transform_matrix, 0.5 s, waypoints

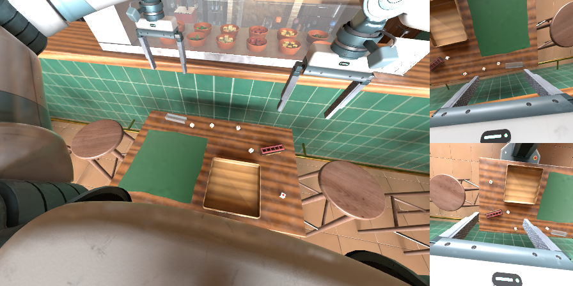R 493 -178 1229, 0 0 -100, 0 100 0, 128. L 649 333 1205, 0 0 -100, 0 100 0, 128. Base. Camera 124 12 1543, 52 12 -85, 23 -97 0
right matrix: -1.000 0.001 -0.004 0.493 0.001 1.000 0.001 -0.178 0.004 0.001 -1.000 1.229; gripper: 0.128
left matrix: -1.000 0.000 -0.002 0.649 0.000 1.000 0.002 0.333 0.002 0.002 -1.000 1.205; gripper: 0.128
base: 0.000 0.000 0.000

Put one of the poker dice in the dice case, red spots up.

right matrix: -1.000 0.001 -0.003 0.492 0.001 1.000 -0.001 -0.175 0.003 -0.001 -1.000 1.230
left matrix: -1.000 0.000 -0.002 0.649 0.000 1.000 0.000 0.336 0.002 0.000 -1.000 1.205
base: 0.007 -0.029 0.036
